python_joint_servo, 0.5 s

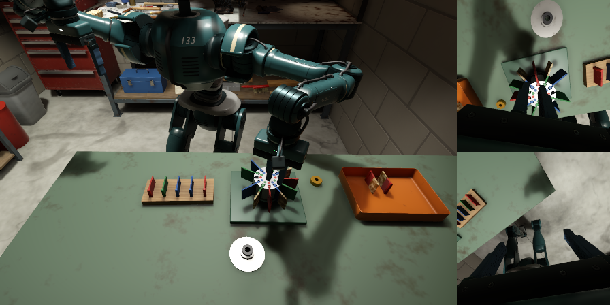R joints 123 44 -85 112 -57 105 -106, 344 -157 309, 0 0 -100, 0 -100 0, 110. L joints 78 82 -66 104 91 -102 18, 390 443 147, 0 0 -100, -7 -100 0, 18. Torso joints 342. Base. Camera 801 503 598, -67 -30 -67, -41 91 0
right.servo_j([2.139, 0.760, -1.482, 1.955, -0.992, 1.839, -1.846])
right.gripper.move(0.110)
left.servo_j([1.356, 1.434, -1.149, 1.819, 1.593, -1.786, 0.311])
left.gripper.move(0.018)
torso.move(0.342)
base.move(0.000, 0.000, 0.000)

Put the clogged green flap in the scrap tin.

left.servo_j([1.314, 1.330, -1.168, 1.811, 1.553, -1.731, 0.343])
